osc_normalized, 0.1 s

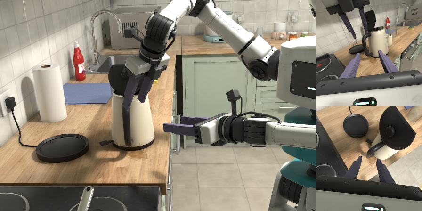R 441 -439 214, 3 -48 -88, -100 -9 2, 51. L 400 -300 166, 8 -98 -20, -100 -7 -6, 64. Camera 1014 346 572, -60 -71 -36, -75 66 -4

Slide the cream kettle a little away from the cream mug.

[0.003, -0.008, -0.016, -0.023, -0.009, -0.035, 0.20, 0.010, -0.028, -0.014, -0.027, 0.026, 0.028, 0.00]
